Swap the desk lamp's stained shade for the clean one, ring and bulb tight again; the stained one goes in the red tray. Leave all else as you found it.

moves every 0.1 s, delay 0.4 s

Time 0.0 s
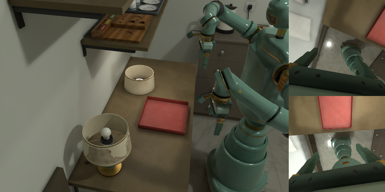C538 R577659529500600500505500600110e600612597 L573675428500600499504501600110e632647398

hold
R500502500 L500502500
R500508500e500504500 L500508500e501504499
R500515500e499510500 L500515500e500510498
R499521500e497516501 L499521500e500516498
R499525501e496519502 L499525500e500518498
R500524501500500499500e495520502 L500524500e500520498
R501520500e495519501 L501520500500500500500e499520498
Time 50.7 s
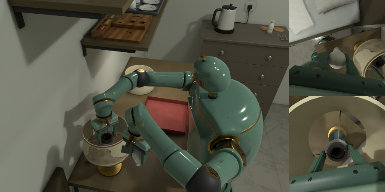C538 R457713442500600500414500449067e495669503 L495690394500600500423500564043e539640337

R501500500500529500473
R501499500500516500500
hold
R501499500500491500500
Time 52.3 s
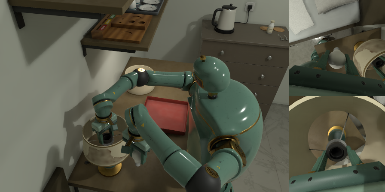C538 R457713441500600500445500416056e495667502 L495690394500600500423500564043e539640337

R503499501500447499500e501498501
R503499502500447499500
R503499502500447499500
R503499502500447499500
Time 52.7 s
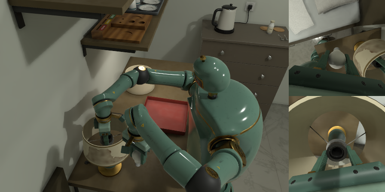C538 R457713441500600500523500403056e496664502 L495690394500600500423500564043e539640337

R503500502500447499500
R502500502500447499500
R502500503500447499500
R502500503500448499500
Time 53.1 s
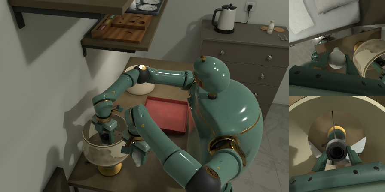C538 R457713441499600500586501450056e496662502 L495690394500600500423500564043e539640337

R502500503500447499500
R502500503500447499500
R501500502501449500500
R501500502501459500500
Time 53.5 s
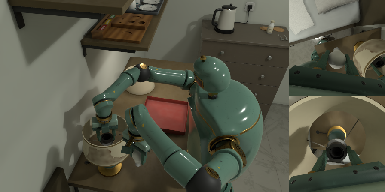C538 R457713441499600499596501528056e497660502 L495690394500600500423500564043e539640337

R501499502500470500500
R501498502500484499500
R501497502
R501497502501500500500
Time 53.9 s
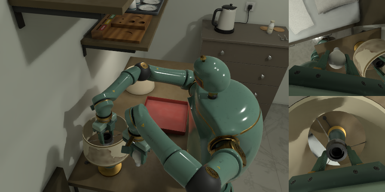C538 R457712441499600500549501587056e497658502 L495690394500600500423500564043e539640337

hold
hold
Re498507502
Re496515504
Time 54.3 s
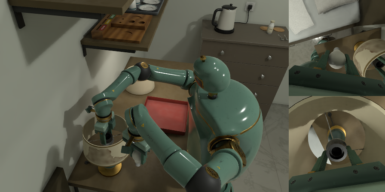C538 R457712441500600499530500595056e498658502 L495690394500600500423500564043e539640337

Re495519503
R501499501e495520500
Re496520499
Re497519499
